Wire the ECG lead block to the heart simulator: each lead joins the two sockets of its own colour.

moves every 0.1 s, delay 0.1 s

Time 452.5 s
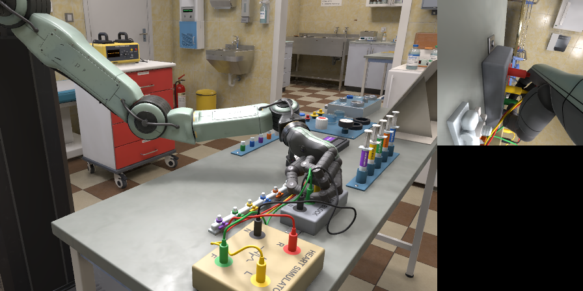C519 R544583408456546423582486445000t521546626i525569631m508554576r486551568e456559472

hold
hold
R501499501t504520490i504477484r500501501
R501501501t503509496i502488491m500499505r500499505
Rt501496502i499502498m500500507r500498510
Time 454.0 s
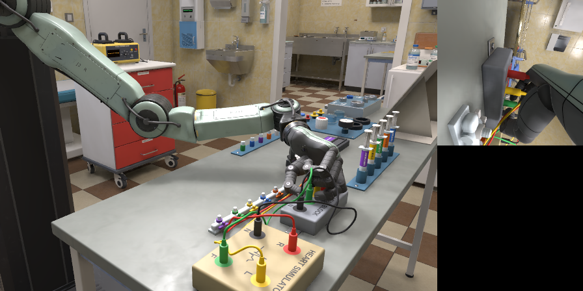C519 R544582408456546423582486445009t522537629i523576630m508553590r487548579e457558472

R502494503
R502492504
R502489504
R503488504
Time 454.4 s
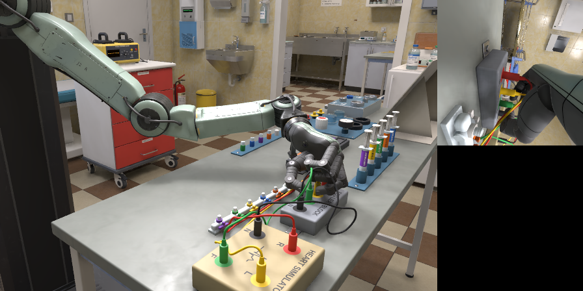C519 R545579410456546423582486445009t522537629i523576630m507553590r487548579e458557473

R503487504
R502486504
R501488503
R501491502
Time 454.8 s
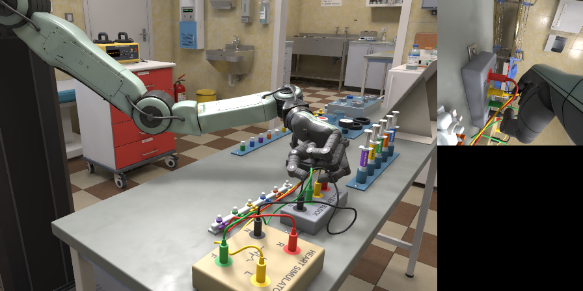C519 R546573412456546423582486445009t522537629i523576630m507553590r487548579e459556474

R501495501
hold
hold
R499491501501499499500t500497500i500502500
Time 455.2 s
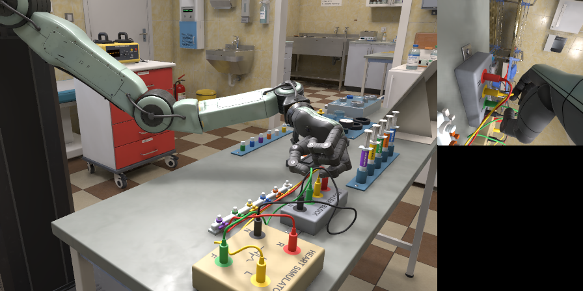C519 R547572412456546423582486445009t522537629i523576630m507553590r487548579e460555474

R498480502503498498500t500494500i499506500
R496472505506496498500t500491500i499509500
R493468508508494497500t500490502i499509500
R489468512509493496500t500493500i499506500
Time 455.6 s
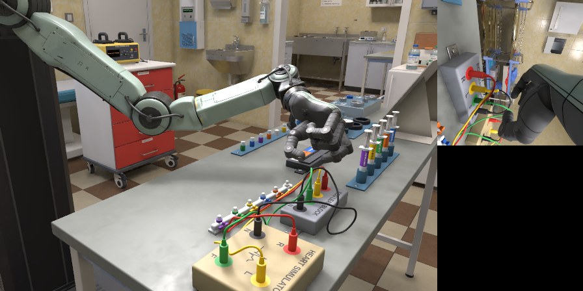C519 R545561414463553424585487449023t522527629i522586631m507553590r487548579e458558474

R486469515510493495500m501500500
R482470519510494496500
R475471525510494496500
R471475530509495497500
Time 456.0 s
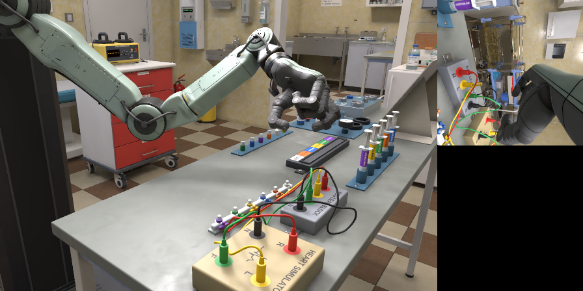C519 R537549423475567430589488457027t522524629i522588631m508553590r487548579e454562475

R471480530505497498500
R476487526502499500500
R482493519
R489496512
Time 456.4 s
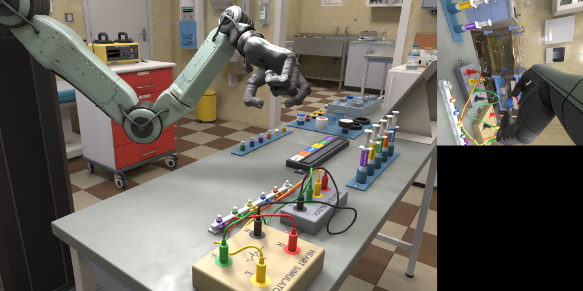C519 R527542434480571432591488460028t522524629i522588631m508553590r487548579e451565479

hold
R499500501
hold
hold
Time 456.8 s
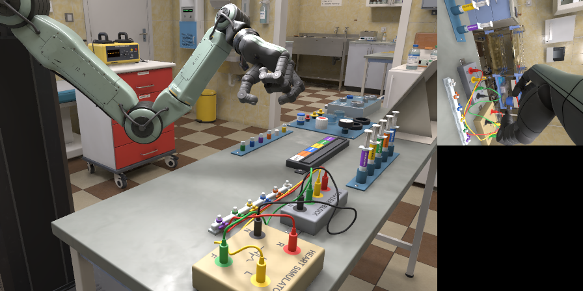C519 R526542436479571433591489459028t522524629i522588631m508553590r487548579e451565480

hold
hold
hold
hold
